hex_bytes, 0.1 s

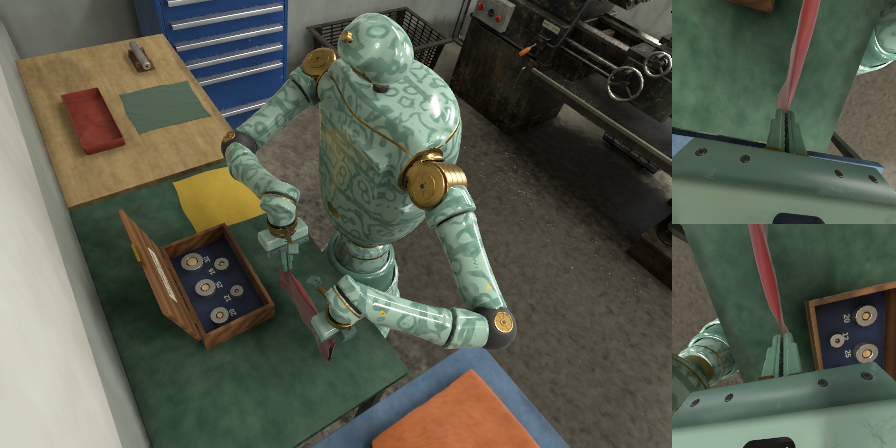R -31 922 624, 9 98 -16, -84 -1 -54, 2. L 82 925 449, -8 99 15, 84 -1 54, 2. Base. Camera 1077, 8 77 64, 99 -10 0

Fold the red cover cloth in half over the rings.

6E480C7B1800800800FFF9267F8810800800800FFF800800800
